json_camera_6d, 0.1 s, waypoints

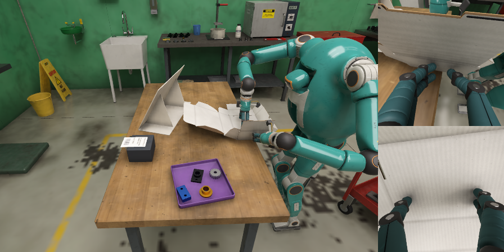R 312 -22 1280, 1 84 54, -4 54 -84, 123, tips 0 -68 147, 12 71 148, -12 73 147. L 353 51 1096, -12 -4 99, 99 -9 12, 21, tips 0 21 150, 12 -17 151, -12 -18 151. Base. Camera 1495, -2 -84 -54
{"right": {"position": [0.312, -0.022, 1.280], "rotation": [0.999, 0.013, -0.039, -0.040, 0.543, -0.839], "gripper": 0.123, "thumb": [0.000, -0.068, 0.147], "index": [0.012, 0.071, 0.148], "middle": [-0.012, 0.073, 0.147]}, "left": {"position": [0.353, 0.051, 1.096], "rotation": [-0.089, -0.995, -0.053, 0.989, -0.095, 0.116], "gripper": 0.021, "thumb": [0.000, 0.021, 0.150], "index": [0.012, -0.017, 0.151], "middle": [-0.012, -0.018, 0.151]}, "base": [0.000, 0.000, 0.000]}

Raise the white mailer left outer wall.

{"right": {"position": [0.314, -0.013, 1.290], "rotation": [0.999, 0.008, -0.044, -0.041, 0.529, -0.848], "gripper": 0.125, "thumb": [0.000, -0.066, 0.149], "index": [0.012, 0.075, 0.148], "middle": [-0.012, 0.075, 0.147]}, "left": {"position": [0.323, 0.076, 1.077], "rotation": [-0.066, -0.997, -0.050, 0.996, -0.069, 0.060], "gripper": 0.126, "thumb": [0.000, 0.074, 0.146], "index": [0.012, -0.080, 0.144], "middle": [-0.012, -0.074, 0.147]}, "base": [0.000, 0.000, 0.000]}
